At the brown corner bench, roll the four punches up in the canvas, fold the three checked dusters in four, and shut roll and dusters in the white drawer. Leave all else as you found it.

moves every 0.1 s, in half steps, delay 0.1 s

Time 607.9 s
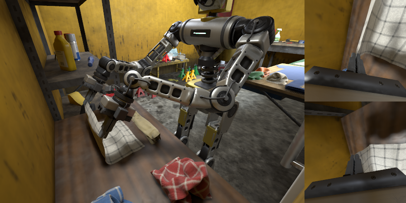C528 R419581402448579467566562543002e485557479 L456581344449579466566561543002e554556359

hold
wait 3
R509504505501500498500 L509504505
R517508510 L519508511
R528514515502500497500 L530514516501502498500e526514492
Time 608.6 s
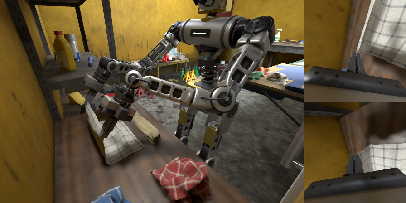C528 R420582403449579467566561543002e486558480 L458582346449579466566562543002e556557359

R536518517 L538518518502502497500e531518491
R538520518502500497500 L537522520504500498500e530520497
R537522520 L537524520502500497500
R533524518502500497500 L535524519502500497500
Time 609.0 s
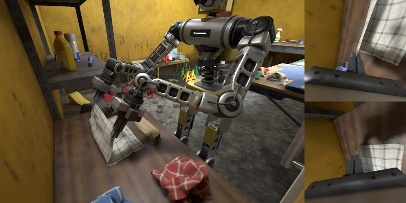C528 R429586407450581468567559544002e490563485 L466586350450580468567560544002e563561358

R533526518503502495500 L533526518502500497500
R532528517e521520515 L532528517502500497500
R530532516502500497500e523520516 L531530519502500497500
R528532515502500497500 L529532518502500497500
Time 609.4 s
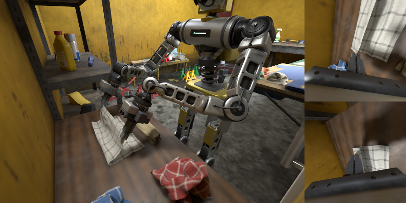C528 R435592411452582469569557544002e493566488 L473592353452582469569558544002e567565359

R527532514502500497500 L528534515502500497500
R525530513502500497500 L525532513502500497500
R522528511502500497500 L520528513502500497500
R519528511502500497500 L519526511502500497500
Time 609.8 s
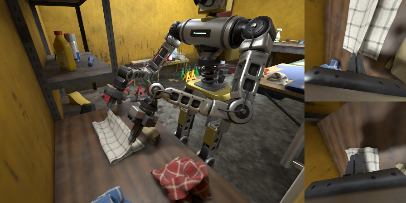C528 R440598414454584471571555545002e497569492 L478598357453583470570555545002e573568360

R515526509502500497500 L517526510502500497500
R515524509 L514524511502500497500
R514522508501500498500 L514522508e511504497
R512522507502498497500 L512522507501500498500
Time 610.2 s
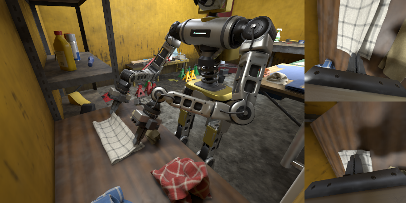C528 R444604416456585472572553546002e500571495 L482604359455585471571553546002e577570361

R510520506 L510520506502500497500
R507516504501500498500 L506516506
R505512503 L505510503
L502506501
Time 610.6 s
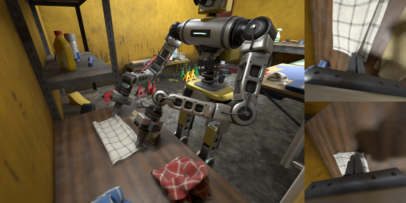C528 R446608417457586472572551547002e501572496 L484608360457586472572552546002e578571361

L500502500
L500500500
hold
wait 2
R500500500500500500510 L502500501500500500505
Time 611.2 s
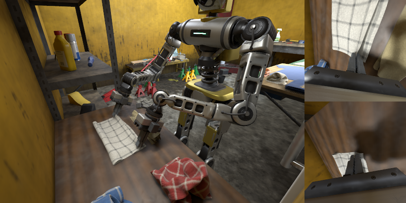C528 R446608417457586472572551547002e502572496 L484608360457586472572552546002e578571362

R500500500500500500508 L506500501500500500508
R502500501 L508500502
R502500501500500500504 L506500501500500500504
R502500501 L506500501
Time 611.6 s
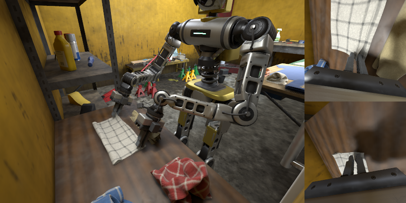C528 R446608417457586472572551547010e502572496 L485608361457586472572552546010e579571361

L506500501
R502500501
hold
hold
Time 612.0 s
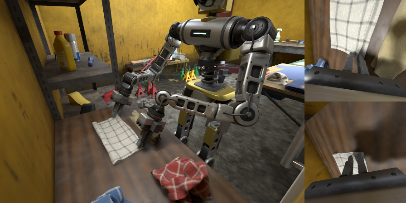C528 R447608417457586472572551547014e502572497 L486608361457586472572552546014e580572361

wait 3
R502496501 L502496501
R505490503 L505490503
R510486506 L510484506
R512482507501500498503 L512480507
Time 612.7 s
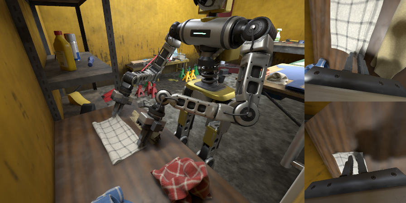C528 R447607418457586472572551547014e502572497 L487607361457586472572552546014e580572361

R514480508 L512480507
R512480507 L512482507
R510484506 L510484506
R507488504 L507488504
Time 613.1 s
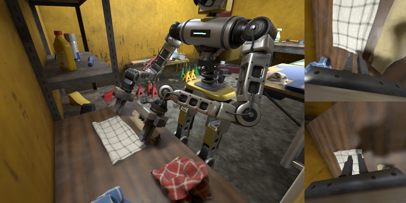C528 R450603419457586472572551547017e502572499 L489603363457586472572552546014e582572361

L503494502
R502500501
hold
hold
hold
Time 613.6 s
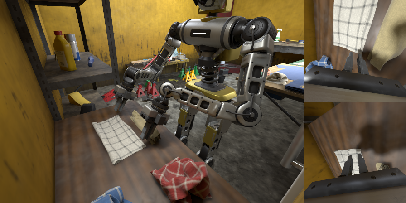C528 R451601420458586472572551547017e502572499 L490601363457586472572552546014e582572361

Le504510521
Le505524550
Le503528565
Le500526568
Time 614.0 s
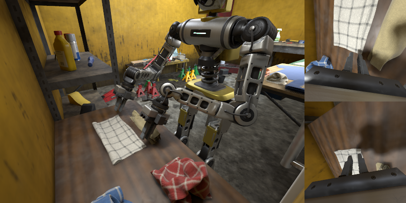C528 R451601420458586472572551547017e502571499 L490601363457586472572552546014e582576370

Le497522571
Le497516566
hold
hold
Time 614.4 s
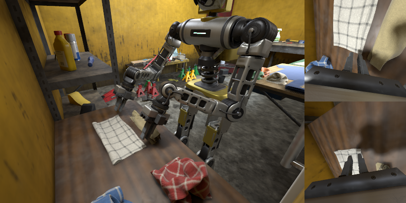C528 R451601420458586472572551547017e502571499 L490601364457586472572552546014e582579382

hold
R503494495503494499500 L505494499497506498503
R507486488507486500500 L513486498493514496504
R513478480510478499500 L518480497491520492500
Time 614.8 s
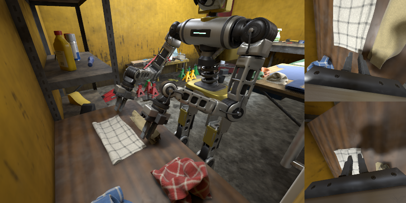C528 R451600419459587472571550550017e502571499 L491600363457586472574552543018e582579381

R517472473512470500503 L523476497487526490500
R519474469513468498500 L524476498486530489500
R520476468515468498500 L524478498487530490503
R523480467515468498500 L522480499487528490500
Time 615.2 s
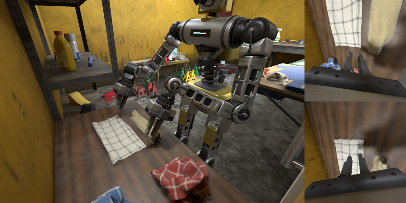C528 R455595413465590472558544569020e496568495 L496595363457586472584549522021e585578376

R524482465513468498503 L520482503486528489500
R522484464513468498500 L518484504486530489500
R523488462514468499500 L518488504487530490503
R524492461514468499500 L519494507487528490500
